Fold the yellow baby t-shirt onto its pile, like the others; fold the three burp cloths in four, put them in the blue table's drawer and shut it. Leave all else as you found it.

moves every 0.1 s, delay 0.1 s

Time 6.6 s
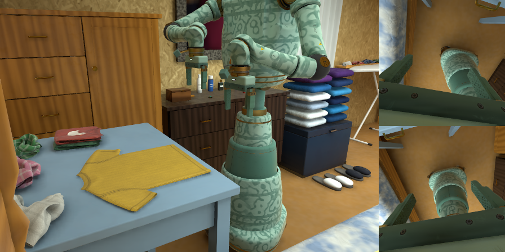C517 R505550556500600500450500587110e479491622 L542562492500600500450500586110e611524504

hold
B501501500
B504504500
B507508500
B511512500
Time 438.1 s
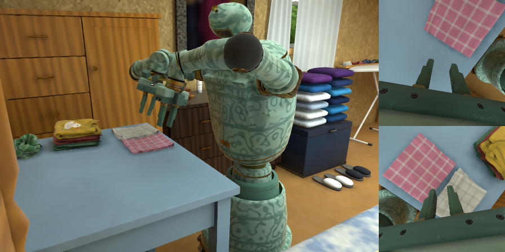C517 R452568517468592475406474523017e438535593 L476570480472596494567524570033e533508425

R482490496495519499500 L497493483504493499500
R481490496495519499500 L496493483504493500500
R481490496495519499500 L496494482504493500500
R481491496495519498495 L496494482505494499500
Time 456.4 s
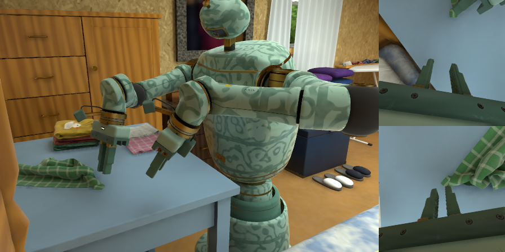C517 R439581423481595477424501565020e446547506 L476574404452586518535500594033e570529370

R484480523501493500503 L486498505497511494503
R485485523500493499500 L485500505496514494500
R485488521500492500503 L483501506495516494500
R485490521500492500500 L481501507494517495500
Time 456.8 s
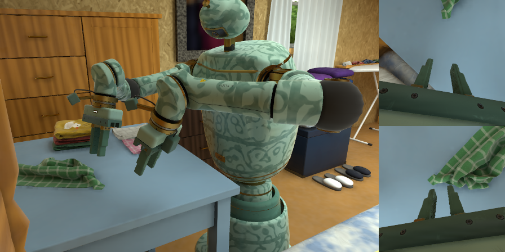C517 R432574432484595475418501557026e440545514 L469574406463591522553501585036e557527371

R485491521500492500500 L480500507494517495500
R485493521500492500500 L479501507494517494500
R484494520500492500505 L477501508494517494500
R484495520500492500500 L476501509494517495500
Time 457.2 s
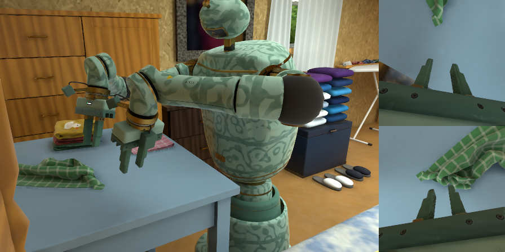C517 R427571439486595473412501548031e436545520 L461575409475594522570502571036e546525373

R484495520501492500500 L476501509494517495503e461493518
R486496519501492500500 L476500509493518495500
R486496518500492500504 L476500509493517495500
R486497517500493500500 L476501509493517496500
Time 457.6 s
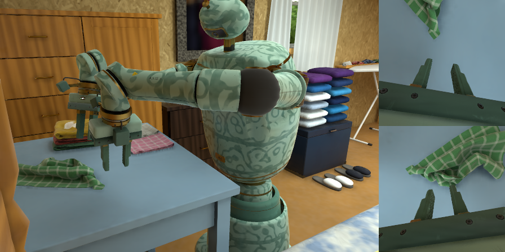C517 R419569448490595472407501536035e433546529 L450575413490598518588501548039e525523383

R486497516500493500500 L476502509494518497500
R487498515500493500500 L475503510494518499500
R487498515500493500503 L474504511493518500500
R487498514500493500500e499504508 L474506512493518500500
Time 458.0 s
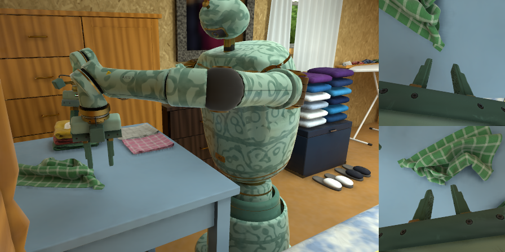C517 R413568455493595471404501526038e432546535 L439577417497599511597501524039e511524394

R487498514500493500500 L474506512493518500500
R489499512500493500500 L475507511494516500500
R491499510500494500500 L477507510495514500500
R493499508500495500500 L482505508496511500500
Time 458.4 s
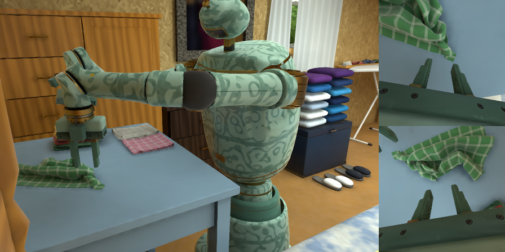C517 R409568460496595470401502517038e431547537 L429580421500600504600500500039e500527408

R494499506500497500503 L487503506496508500500
L493502503498505501500
L498500501499502501500
hold
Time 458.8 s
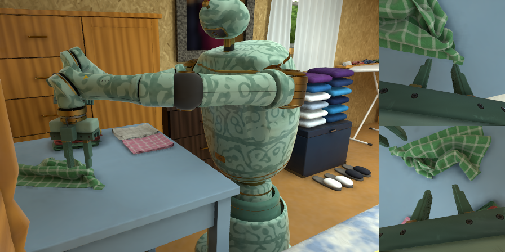C517 R407568461497595470401502514041e431547538 L425581423500600501600500491039e497528414

hold
hold
hold
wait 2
L503502501500499500500
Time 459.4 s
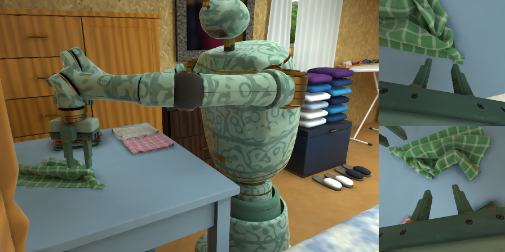C517 R407568461497595470401502514041e431547538 L425581423500600500600500492039e497528414

L507506501
L510510501500498500500
L511512501500497500500
L509513502500497500500
